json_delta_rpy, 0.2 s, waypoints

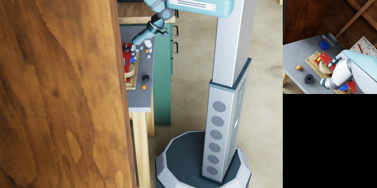R 279 151 979, -1 1 -100, 87 50 0, 28, tips 15 17 124, 15 76 125, 7 44 74. Base. Camera -409 1299 1847, 40 -66 -63, -87 -48 -6

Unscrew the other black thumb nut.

{"arm": {"position": {"x": 21.5, "y": -13.0, "z": 18.0}, "rotation": {"roll": 2.0, "pitch": 1.8, "yaw": -8.7}, "grip": 0.30, "thumb": {"thumb_x": 0.1, "thumb_y": 0.2, "thumb_z": 0.0}, "index": {"index_x": 0.0, "index_y": -0.4, "index_z": 0.0}, "middle": {"middle_x": 0.0, "middle_y": 0.0, "middle_z": -0.3}}, "base": {"forward": -0.1, "left": 0.0, "turn_left": 0.0}}
